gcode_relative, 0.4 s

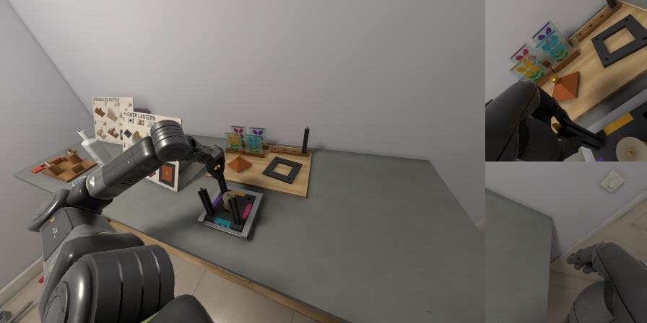R 417 -128 402, 0 0 -100, 100 0 0, 96, tips 15 -12 123, 21 106 124, 4 106 125, -13 107 122, -28 104 102. L 347 430 132, 2 1 -100, -94 -34 -2, 4, tips 17 -34 124, 17 -61 125, 6 -45 62, -10 -43 56, -22 -42 51. Base. Head 44 31. Camera 143 64 491, 52 59 -62, 69 -72 -12

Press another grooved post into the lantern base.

T2 G91 G1 X1.3 Y-0.2 Z3.7 A0.0 B0.0 C0.0 S6.0
T2 M100 (thumb) 0.7 19.1 6.9
T2 M100 (index) -2.3 -19.2 7.3
